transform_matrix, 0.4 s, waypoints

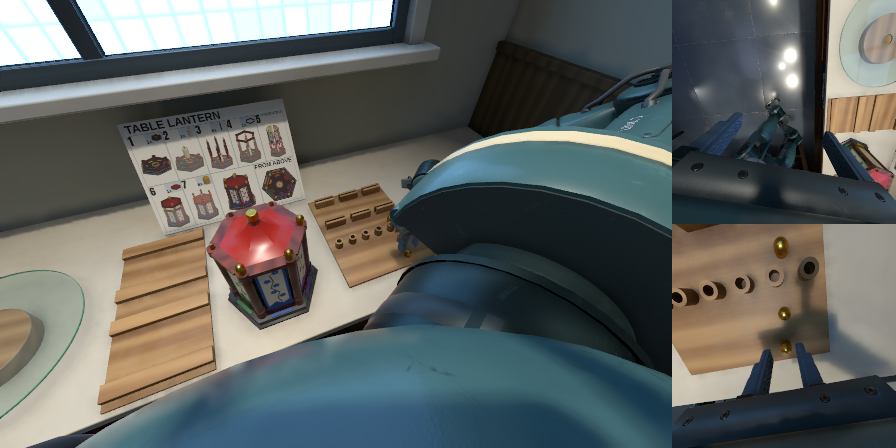R 217 -500 831, 0 0 -100, -42 -91 0, 32. L 299 332 1200, -1 0 -100, 70 -71 0, 110. Base. Head -49 48. Camera 81 -60 1371, 44 -51 -74, -76 -66 0
right matrix: 0.909 -0.418 0.001 0.217 -0.418 -0.909 -0.002 -0.500 0.002 0.001 -1.000 0.831; gripper: 0.032
left matrix: 0.713 0.701 -0.006 0.299 0.701 -0.713 -0.003 0.332 -0.007 -0.002 -1.000 1.200; gripper: 0.110
base: 0.000 0.000 0.000
head: -0.856 0.832

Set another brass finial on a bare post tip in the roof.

right matrix: 0.909 -0.418 0.002 0.213 -0.418 -0.909 -0.002 -0.500 0.003 0.001 -1.000 0.804
head: -0.855 0.832
